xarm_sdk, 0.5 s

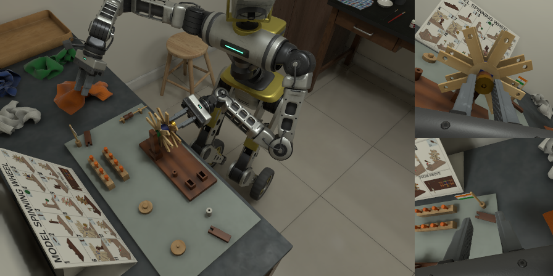R 532 -340 205, 65 0 -76, -12 -99 -10, 34. L 416 -33 133, 97 -23 1, -22 -91 34, 24. Base. Camera 944 473 938, -52 -36 -77, -59 81 2
right.set_servo_cartesian([531.6, -339.6, 204.5, -172.8, -39.6, -11.5])
right.set_gripper_position(262)
left.set_servo_cartesian([416.1, -32.8, 133.1, 87.6, -69.9, 79.0])
left.set_gripper_position(187)
base.move(0.0, 0.0, 0.0)

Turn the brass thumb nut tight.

left.set_servo_cartesian([416.3, -34.6, 134.3, -88.3, -67.7, 254.9])
left.set_gripper_position(110)
